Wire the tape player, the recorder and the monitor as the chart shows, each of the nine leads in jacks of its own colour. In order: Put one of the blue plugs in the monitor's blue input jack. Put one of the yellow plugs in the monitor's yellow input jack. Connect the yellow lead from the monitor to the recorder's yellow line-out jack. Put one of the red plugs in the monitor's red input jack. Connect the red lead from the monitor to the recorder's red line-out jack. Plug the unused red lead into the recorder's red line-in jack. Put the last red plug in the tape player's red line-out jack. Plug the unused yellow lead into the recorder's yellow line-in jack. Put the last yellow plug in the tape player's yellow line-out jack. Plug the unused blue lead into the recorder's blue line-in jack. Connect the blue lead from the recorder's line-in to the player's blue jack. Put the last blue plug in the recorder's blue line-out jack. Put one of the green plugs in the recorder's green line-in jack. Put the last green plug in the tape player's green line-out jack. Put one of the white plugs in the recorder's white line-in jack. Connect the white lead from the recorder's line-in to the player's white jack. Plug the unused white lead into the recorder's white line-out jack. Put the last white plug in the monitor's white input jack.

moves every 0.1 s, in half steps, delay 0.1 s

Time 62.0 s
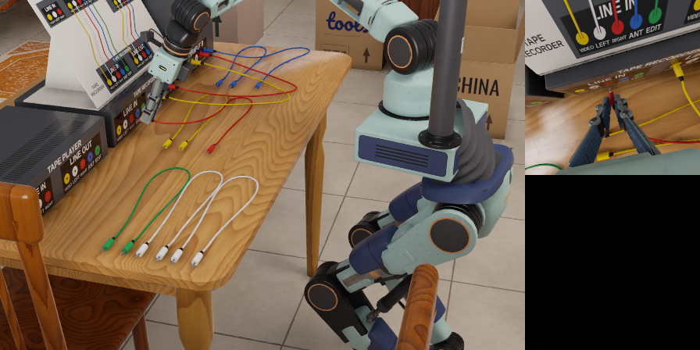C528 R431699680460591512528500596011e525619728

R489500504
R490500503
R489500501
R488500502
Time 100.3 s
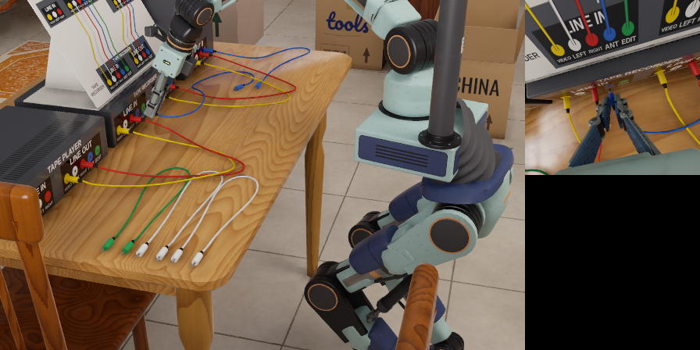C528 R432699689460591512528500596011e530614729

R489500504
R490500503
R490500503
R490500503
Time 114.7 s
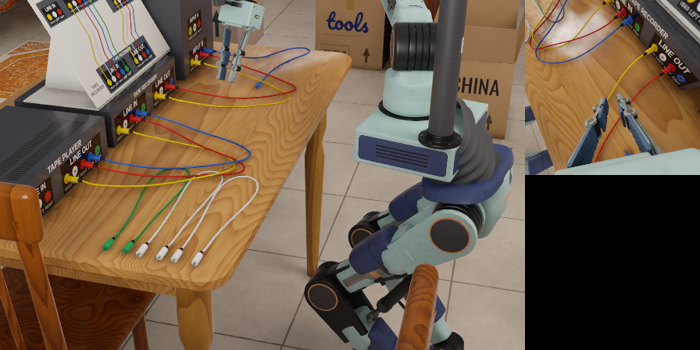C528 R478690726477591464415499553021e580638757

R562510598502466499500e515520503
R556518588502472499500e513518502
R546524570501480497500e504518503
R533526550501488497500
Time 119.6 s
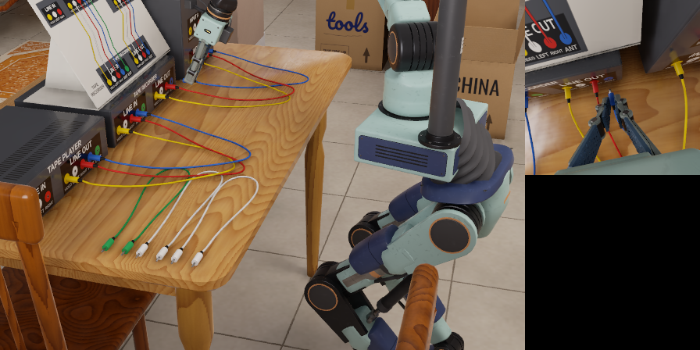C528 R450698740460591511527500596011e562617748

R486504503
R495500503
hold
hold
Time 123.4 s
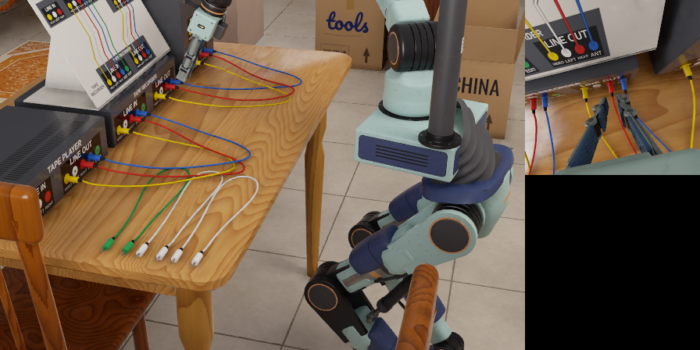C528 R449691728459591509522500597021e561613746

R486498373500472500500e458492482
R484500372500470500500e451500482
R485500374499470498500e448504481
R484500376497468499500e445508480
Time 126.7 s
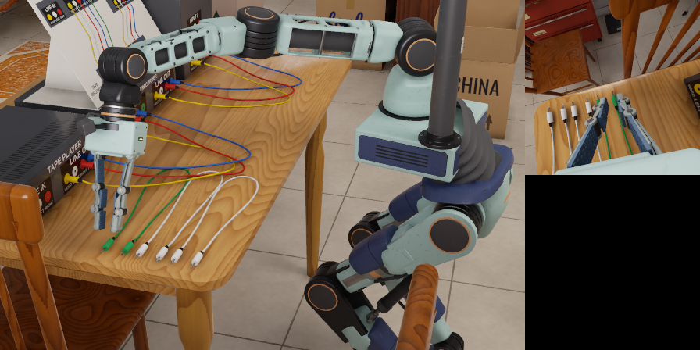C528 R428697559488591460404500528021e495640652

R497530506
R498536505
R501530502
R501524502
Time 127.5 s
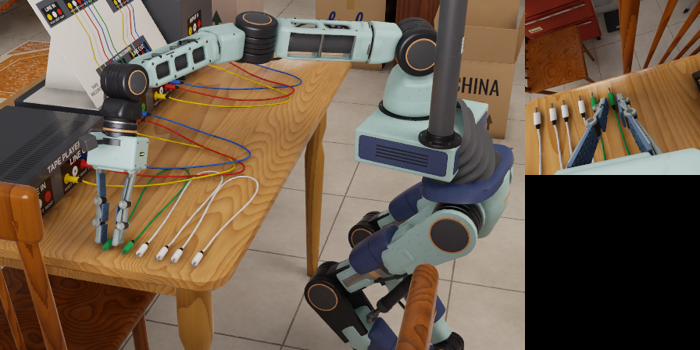C528 R427705560488591459404500528021e494643654

R500506500500500500490
R500506500500500500490
R500506500500500500490
R499506498500500500486
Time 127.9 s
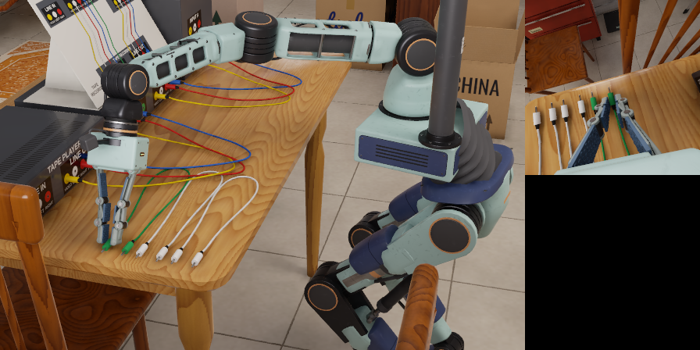C528 R427705561488590459404500528012e494643654

hold
hold
hold
hold
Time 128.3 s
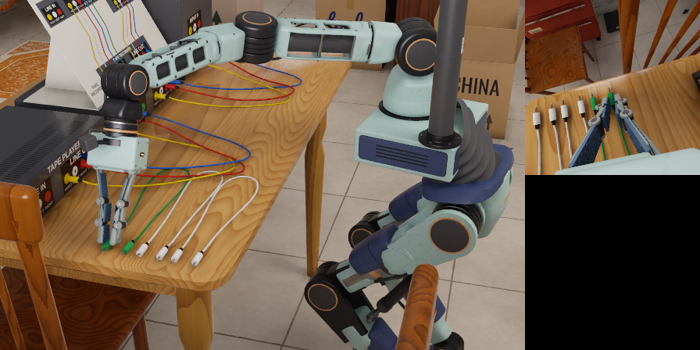C528 R427705560488590459404500528011e494643654

R502478499502502499500e503492498
R503448505502506499500e504480507
R508420530500514500500e502452536
R511416560500520500500e505442575
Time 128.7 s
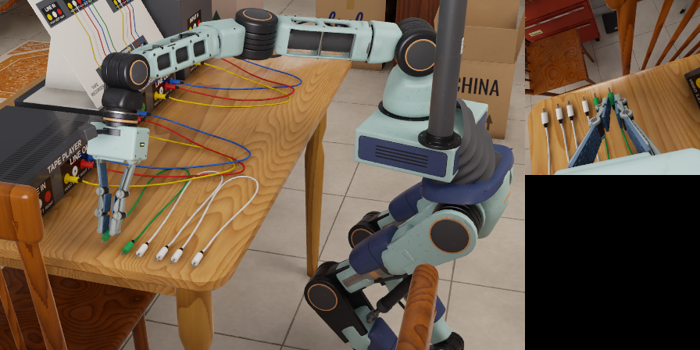C528 R428696563485591461406500534011e494638658

R518438593499526498500
R523468615499532498500
R523490624499534498500e525458628
R525498628501538497500e534464618
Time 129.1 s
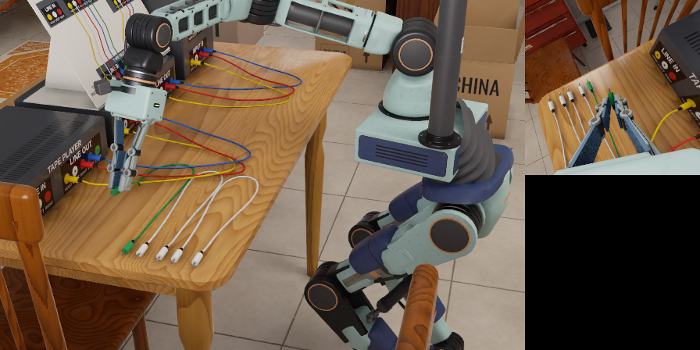C528 R433687586476590464416499554011e498627683

R525502628501540497500e543460606
R525502628501542497500e552456597
R524502626501542497500e557456585
R524502626502544499500e562458578
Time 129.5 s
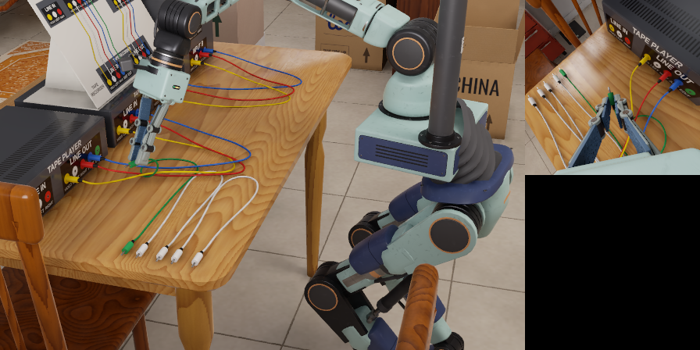C528 R438688613467590473436500577011e509618705

R525502623502544499500e563460568
R524500626501544497500e566460561
R524500626501544497500e567462554
R523502624502544499500e567466547
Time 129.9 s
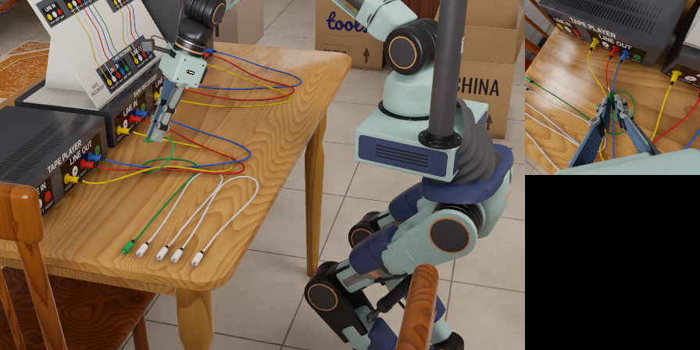C528 R444688640460590485465500594011e523609719

R522502623502544499500e566470541
R522500623501542497500e566474536
R522500625502540499500e567476534
R520502626500538500500e564482533
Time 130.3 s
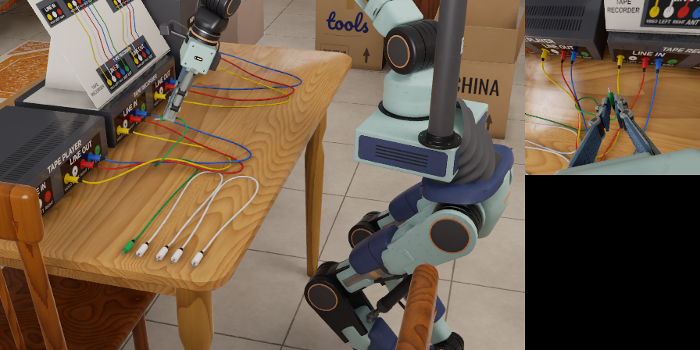C528 R449688667457590498496500600011e538604728

R509510623500536500500e550492527
R492520617502534499500e528504521
R463534594502530499500e491520509
R443542571502524499500e463530500
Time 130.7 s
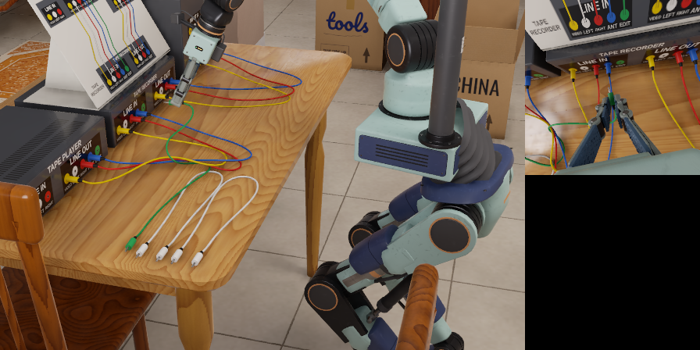C528 R447692691459591508521501598011e544605733

R444540540502514499500
R455528518501508502500
R472514507
R487504501
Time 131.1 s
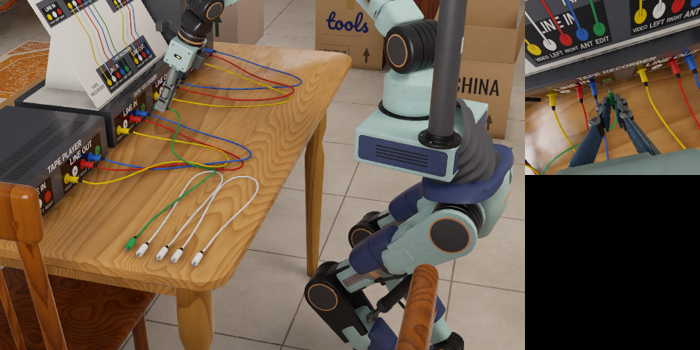C528 R437699697460591512528500596011e537610732

R496500500
R497498499
hold
hold
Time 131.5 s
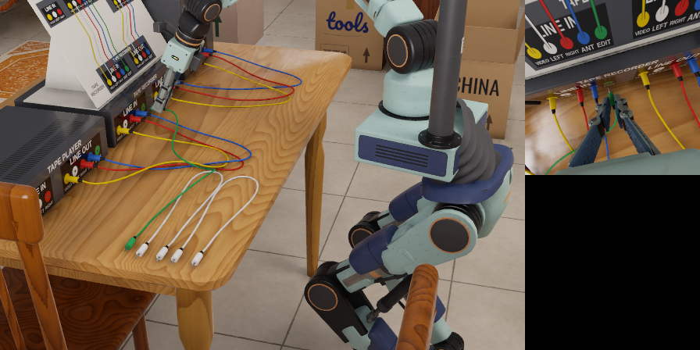C528 R437699697459591512528500596011e537610732

R500500500
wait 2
R494502501501502497500
R489502504501504497500
R488500502499504498500
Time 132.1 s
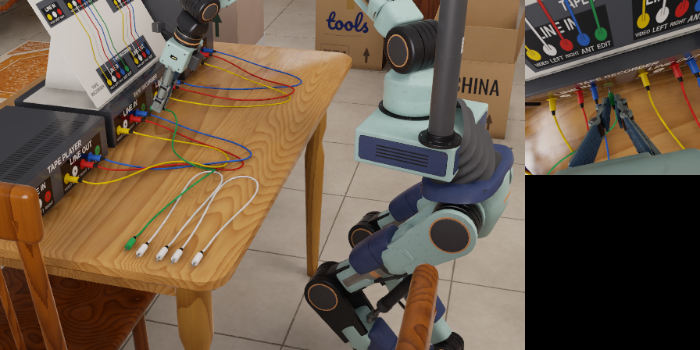C528 R435699697461591513529500596011e535610731

R490498503
R490500503
R490502503
R492500502
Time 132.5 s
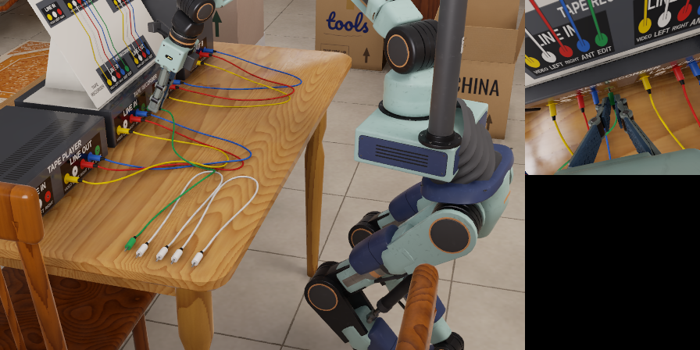C528 R434699698461591512530500595011e534611731

hold
R497500502501500502500
hold
hold
R489500504
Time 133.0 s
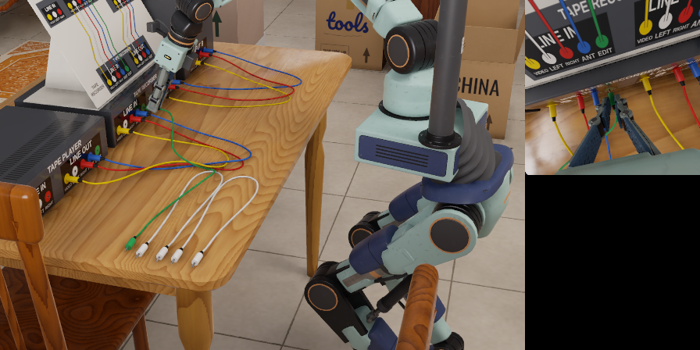C528 R433699698461591513530500595011e534611731

R482500505
R479502507e488514500
R477502508
R479500507
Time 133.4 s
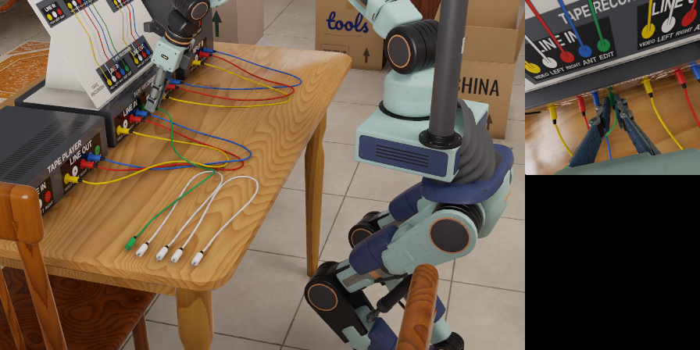C528 R431699698462592512530500595011e532613730

R487500505
R493500504
R499500503
R503498501
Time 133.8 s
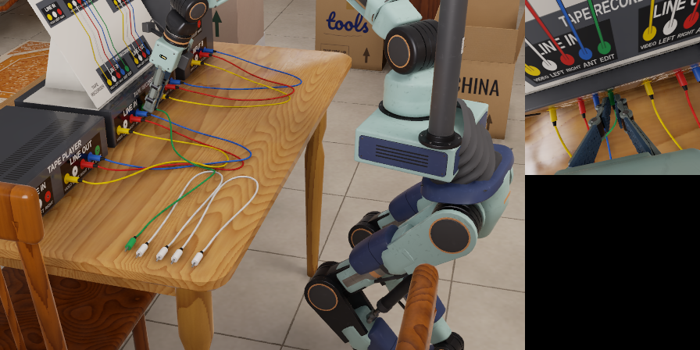C528 R431699698461591512530500595011e532613730

R504498500
hold
R504498500
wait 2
R504498500500500500510
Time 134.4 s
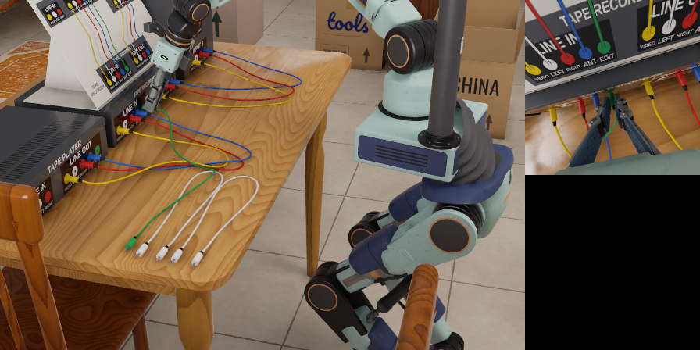C528 R431699698460591513530500595011e533612731

hold
hold
R502500499
R509492495
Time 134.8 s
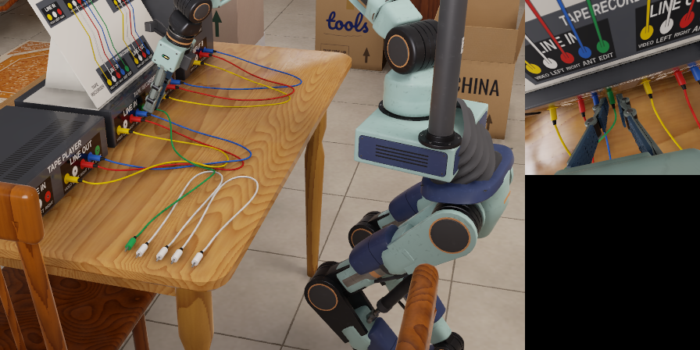C528 R432699699460591513530500595021e533612731

R522474486
R531462462500496500500e517474493
R532460425499486498500e507476487
R523472398501476497500e491482480
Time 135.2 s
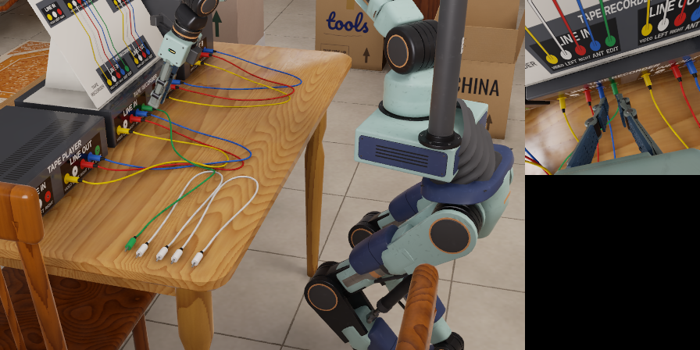C528 R437692690460591511526500597021e536607729

R511486380500466500500e474494473
R503498375500462500500e463506475
R501500374500458500500e456514474
R500500372500454500500e455520472
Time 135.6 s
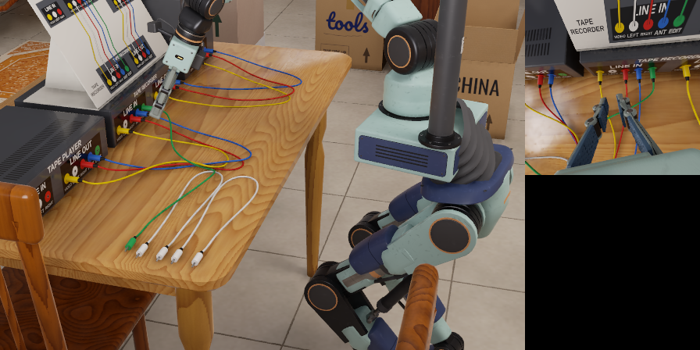C528 R439690664458591500499499600021e529607723

R499500375499452498500e454524471
R499500375497450499500e450530468
R497500376498448501500e450530464
R498502377498448501500e447536458
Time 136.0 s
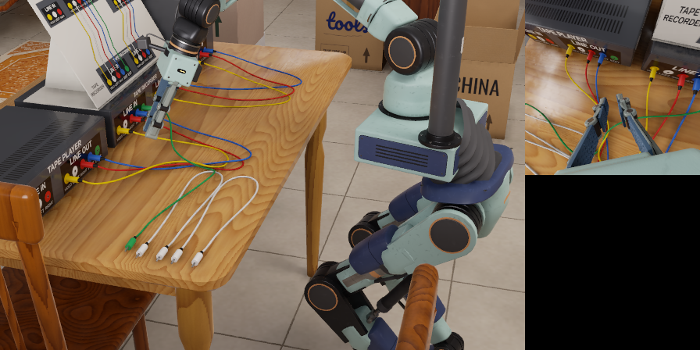C528 R439690637462591485462500593021e518613716

R498502377500448500500e446540452
R496500374500446500500e446542443
R497500376498448501500e448540435
R497502376498452501500e450542427
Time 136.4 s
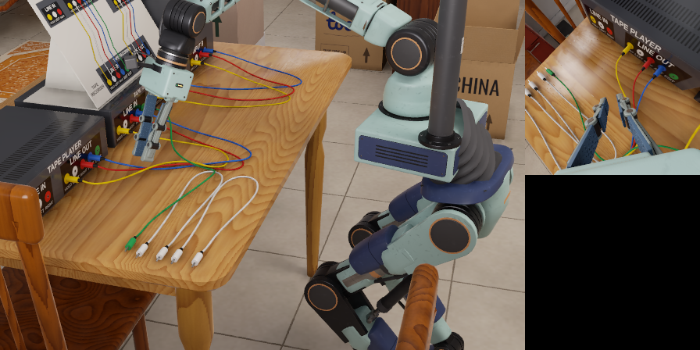C528 R438690610471591471429500571021e506621703

R496502374498452501500e453540416
R496502374498454501500e456540405
R496502374498458501500e463542397
R499508379498462501500e473538394
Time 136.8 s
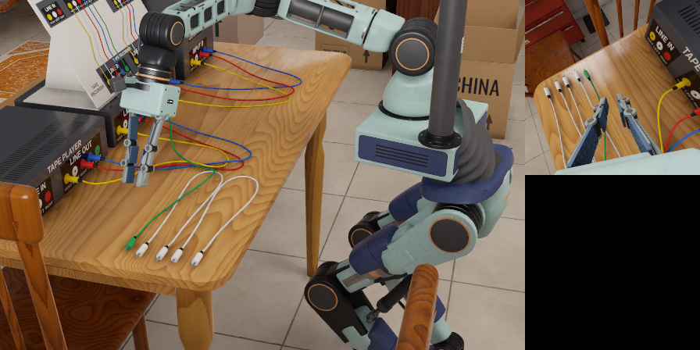C528 R437690582483591462410501543021e496630682

R499516388499468503500e483534395
R500522409499478503500
R499526436499488503500
R498520464499494503500
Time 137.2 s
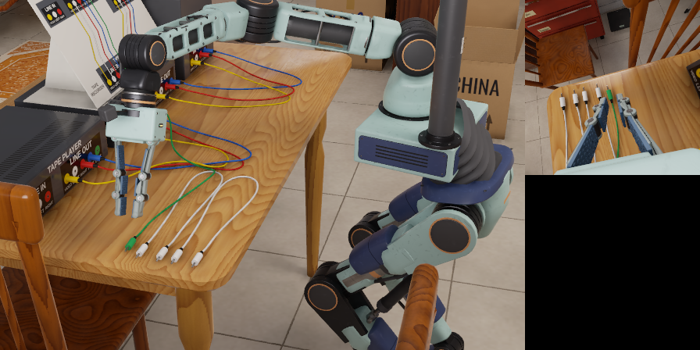C528 R437695562490591460403500526021e494637662

R498514485
R498508497
hold
hold
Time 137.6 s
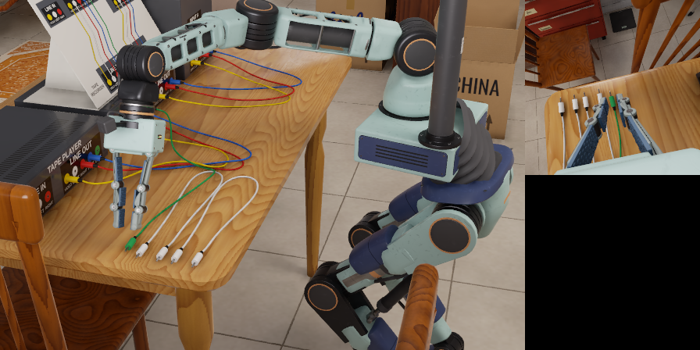C528 R436697560489591459403500525021e494638660

hold
hold
R504516503499498498500
R506532506499496498500
R503538505
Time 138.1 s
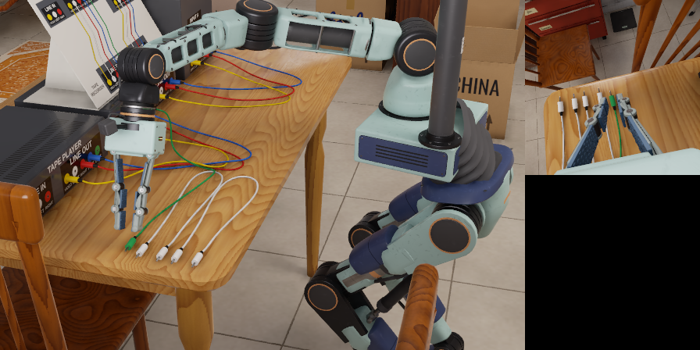C528 R437700561491591459403501523021e494639661

R501530502
R500524500
R500516500e496514497
R500510500
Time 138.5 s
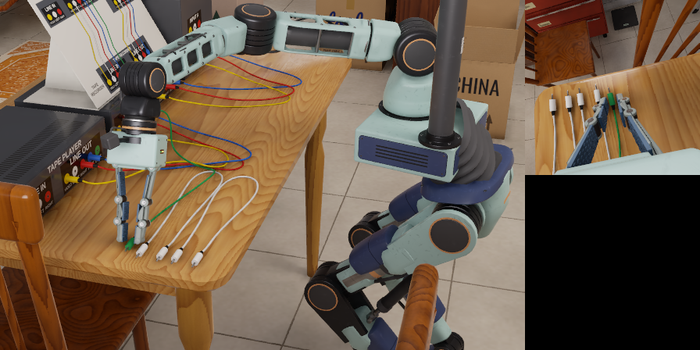C528 R437705561491591459403501523021e493642662

hold
hold
R500506500502498499490
R500506500502498499490
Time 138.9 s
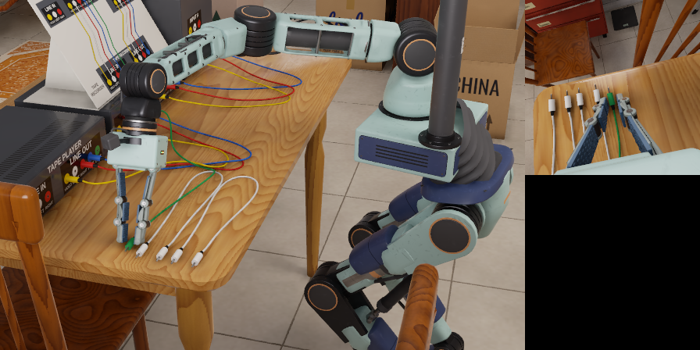C528 R437705561490590459403500523021e493642662

R500506500500500500490
R503506498499500498485
hold
hold
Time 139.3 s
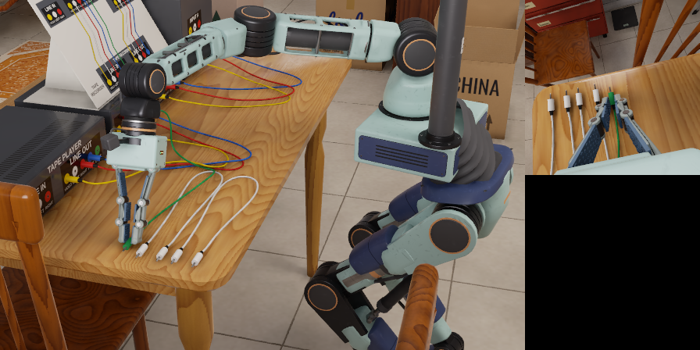C528 R437705561491590458403500523011e493643662

hold
hold
R502478499500502500500
R503448505500508500500
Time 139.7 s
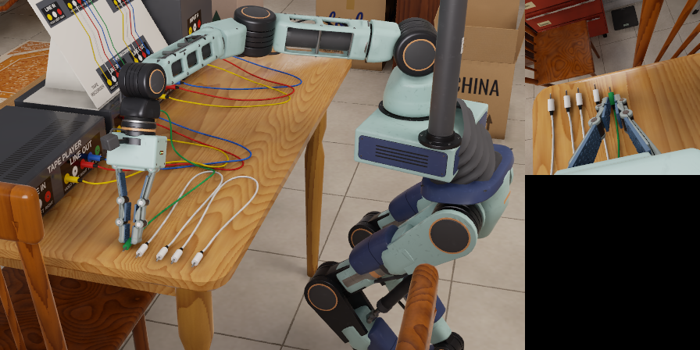C528 R437704561491591459403500523011e493642662

R500420530500524500500e508448530
R500416557500540500500e512438558
R500440590500552500500
R501470612499558498500
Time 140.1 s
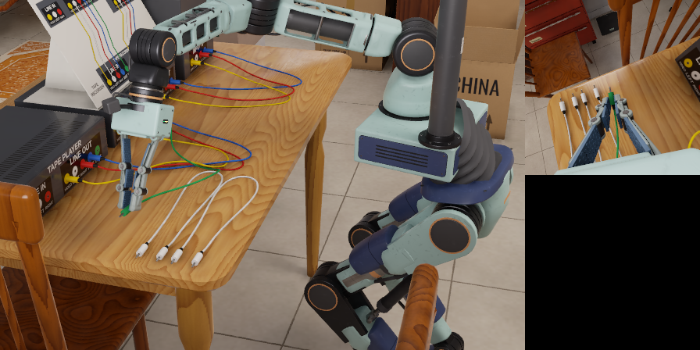C528 R437690570481590462410500544011e495632669

R496492621499564498500e534440589
R497498618501568497500e536446569
R498502616501570497500e536446553
R497500614502570499500e537448541
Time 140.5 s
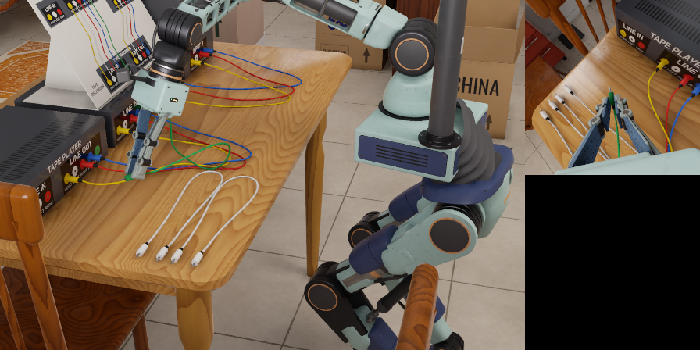C528 R437688598464590476446501584011e504616691

R496502617502570499500
R493504614501568497500
R477510616502566499500e523474517
R464522607502562499500e507496508
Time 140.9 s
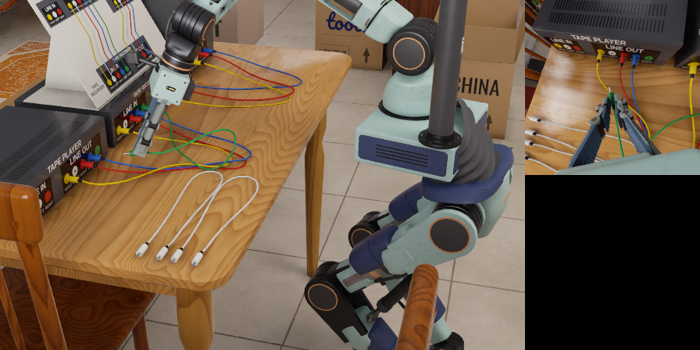C528 R435689623458591497494500600011e511607697

R445534586500554500500e486516492
R436540558500542500500e474530478
R441538533503528501500e472532474
R456528515501514502500
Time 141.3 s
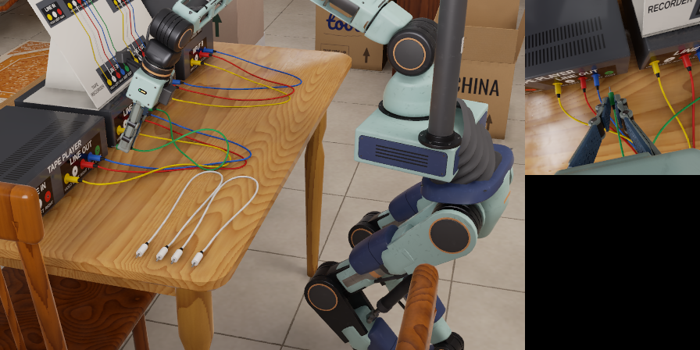C528 R424696637460591510525500597011e508611695

R473514506
R488504502
hold
R499500498
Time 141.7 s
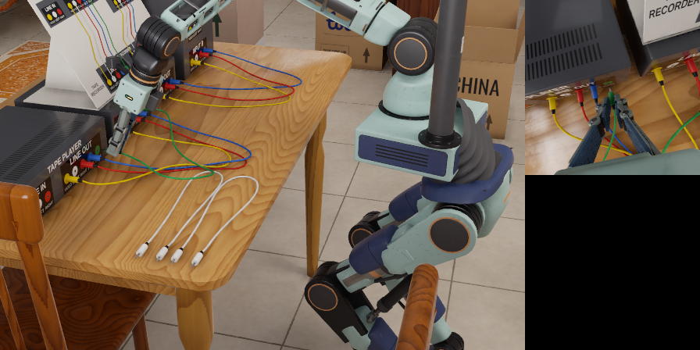C528 R419699639460591512528500596011e505615693

R499500498
hold
hold
R496500500
